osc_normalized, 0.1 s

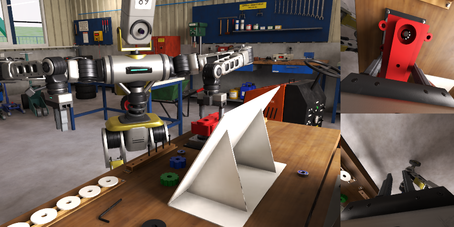R 330 -330 132, 1 0 -100, -89 -45 -1, 28. L 325 249 86, 0 0 -100, 81 59 0, 74. Base. Camera 1341 -264 412, -92 30 -25, 32 95 -2

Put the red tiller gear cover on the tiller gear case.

[0.000, 0.000, 0.000, 0.000, 0.000, 0.000, 0.49, 0.001, 0.000, -0.024, 0.000, 0.000, 0.000, -0.16, 0.000, 0.000, 0.000]
